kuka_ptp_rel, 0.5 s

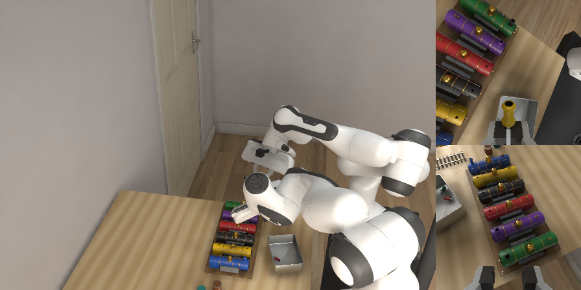R joints -55 -64 59 155 97 93 69, 442 -159 176, 22 70 -68, 96 -29 1, 26. L joints 65 -26 -25 152 25 31 -31, 391 41 187, 3 -54 -84, -79 -53 31, 4. Camera 169 1212 1248, 25 -79 -56, -96 -30 -2

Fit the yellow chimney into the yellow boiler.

R: PTP_REL {A1 0.05, A2 -0.03, A3 -0.08, A4 0.08, A5 -0.03, A6 0.03, A7 -0.03}
L: PTP_REL {A1 15.34, A2 -4.15, A3 -19.49, A4 -3.75, A5 13.31, A6 1.12, A7 -27.98}
L: GRIP(0.0)
